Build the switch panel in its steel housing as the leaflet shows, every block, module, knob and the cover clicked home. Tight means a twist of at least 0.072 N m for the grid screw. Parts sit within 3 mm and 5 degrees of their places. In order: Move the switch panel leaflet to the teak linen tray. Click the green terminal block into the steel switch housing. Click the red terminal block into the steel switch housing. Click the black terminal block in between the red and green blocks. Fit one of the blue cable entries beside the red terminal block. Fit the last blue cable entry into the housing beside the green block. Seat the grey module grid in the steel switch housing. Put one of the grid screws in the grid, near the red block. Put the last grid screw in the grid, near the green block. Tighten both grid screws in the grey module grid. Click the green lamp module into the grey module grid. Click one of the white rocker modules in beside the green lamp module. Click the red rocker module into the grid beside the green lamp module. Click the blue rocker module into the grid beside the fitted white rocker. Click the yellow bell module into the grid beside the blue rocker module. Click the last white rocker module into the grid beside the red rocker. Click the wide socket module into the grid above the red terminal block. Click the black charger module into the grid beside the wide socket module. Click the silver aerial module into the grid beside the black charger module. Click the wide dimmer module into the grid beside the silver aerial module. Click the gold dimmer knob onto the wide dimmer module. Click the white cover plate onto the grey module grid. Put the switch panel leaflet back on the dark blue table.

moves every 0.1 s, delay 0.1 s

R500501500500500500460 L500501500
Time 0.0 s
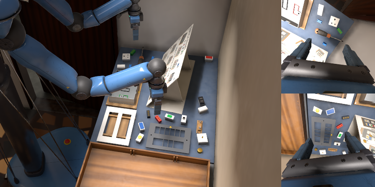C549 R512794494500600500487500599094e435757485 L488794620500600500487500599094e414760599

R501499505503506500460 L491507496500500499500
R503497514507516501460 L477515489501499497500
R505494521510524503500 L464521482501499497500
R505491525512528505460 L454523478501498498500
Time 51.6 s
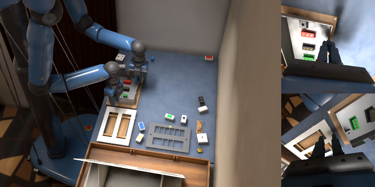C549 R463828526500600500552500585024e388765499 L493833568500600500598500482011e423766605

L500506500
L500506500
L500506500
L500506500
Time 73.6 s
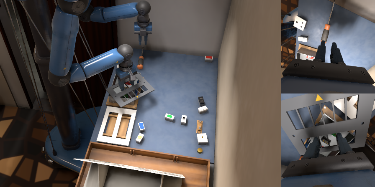C549 R477822549501600499421500439052e407764510 L500810618500600500600500499019e423769632

R484505521500468500500
R484505521500468500500
R487506518501472500500
R490508514501478500500
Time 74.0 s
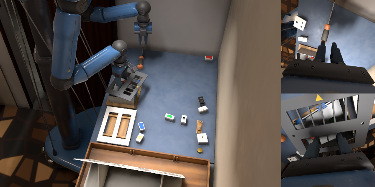C549 R470824558500600499460499408052e411764504 L500810618500600500600500499019e423769632

R494511508500487500500
R498514504500495500500
R499510501
hold
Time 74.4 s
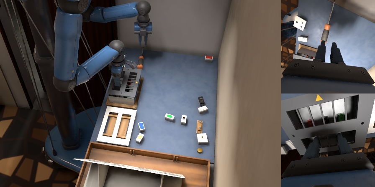C549 R467828562500600500482500402052e414764503 L500810618500600500600500499019e423769632

R500501500
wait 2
R500501500
R500503500
R500505500
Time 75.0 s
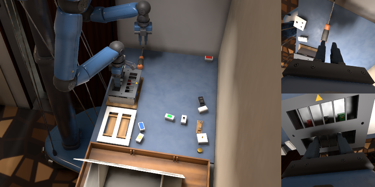C549 R467829562500600500482500402052e414764503 L500810618500600500600500499019e423769632

R500505500
R500505500
R500506500
R500506501
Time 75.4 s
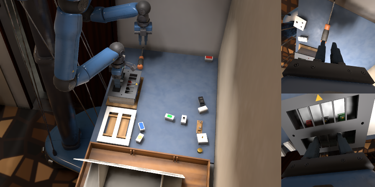C549 R467831562500600500482500402052e414764503 L500810618500600500600500499019e423769632

R500505501
R500505500
R500501500
hold
hold
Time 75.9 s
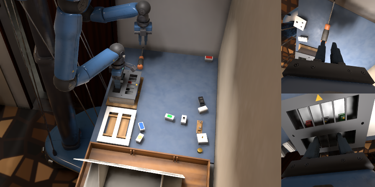C549 R467832563500600500482500402052e414764503 L500810618500600500600500499019e423769632

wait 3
R500501500500500500510
R500501500500500500509
hold
hold
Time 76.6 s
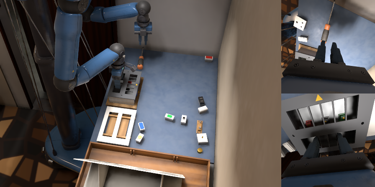C549 R467832563500600500481500402061e414764503 L500810618500600500600500499019e423769632

hold
hold
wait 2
R501493499500501500500
R505485497500503500460
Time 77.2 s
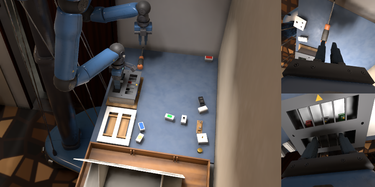C549 R467832562500600500481500402061e414764503 L500810618500600500600500499019e423769632

R515486491500510500460
R526490486501518499460
R534493482501523499460
R538495479501525499472
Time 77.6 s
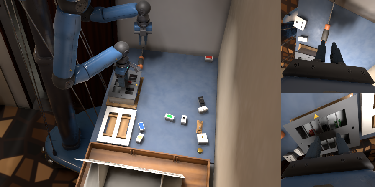C549 R476826558501600501462502407038e412765507 L500810618500600500600500499019e423769632

R540497478501525498500
R540499477501526498500
R541499477502526499500
R541499478502526499500
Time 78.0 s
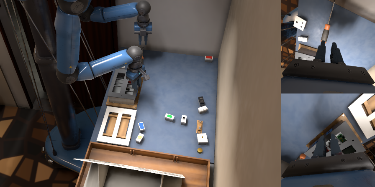C549 R493824548503600503430505429018e415767517 L500810618500600500600500499019e423769632

R540500478502526499500
R540500478502526499500
R540500478502526499500
R540500478502526499500
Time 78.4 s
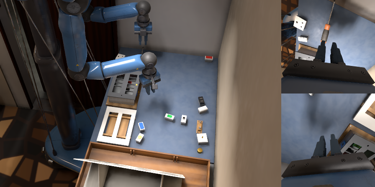C549 R511823538506600506408508462018e426769523 L500810618500600500600500499019e423769632

R540501477503526499500
R540502478503526499500
R540502478503526499500
R539502478504526500500
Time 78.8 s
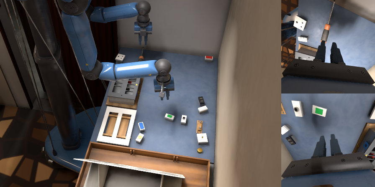C549 R526823529509599507401509496018e441769524 L500810618500600500600500499019e423769632

R539502478504526500500
R540502479504525500500
R540503479504525500500
R540503478504526500500
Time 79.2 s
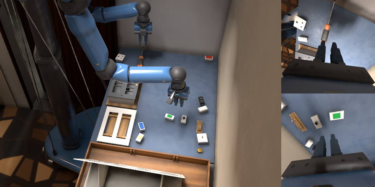C549 R544824519512599510407508536018e457766522 L500810618500600500600500499019e423769632

R540504478504525500500
R539505479505524500500
R535507482505522500500
R530509485504519501500
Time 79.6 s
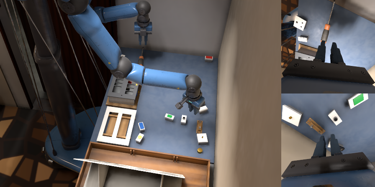C549 R561826509515598512428503569018e474759517 L500810618500600500600500499019e423769632

R520511491502513500500
R511512497501506500500
R504509500
hold
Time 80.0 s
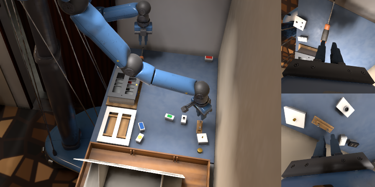C549 R570830505516598513443499582018e486751513 L500810618500600500600500499019e423769632

hold
hold
R500502500
hold
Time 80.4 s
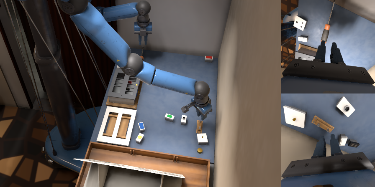C549 R571831505517598513443499582018e486751513 L500810618500600500600500499019e423769632

R500503500
R498513499
R496522499499500499500
R498522500
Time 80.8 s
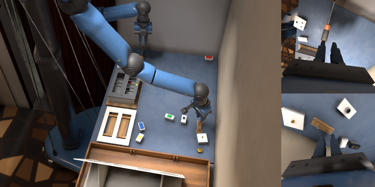C549 R570834505517598512443499582018e487750513 L500810618500600500600500499019e423769632

R501517501500500500500
R503511501
R502508501
R501506500
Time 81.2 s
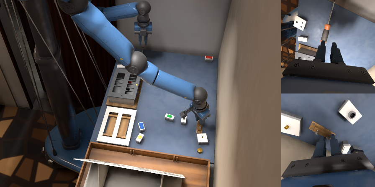C549 R570841505517598512443500582018e490748512 L500810618500600500600500499019e423769632

R501504500
hold
R501502500
R500502500500500500482
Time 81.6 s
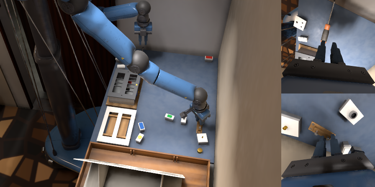C549 R570842505517598512443500582018e492746512 L500810618500600500600500499019e423769632

hold
hold
hold
hold
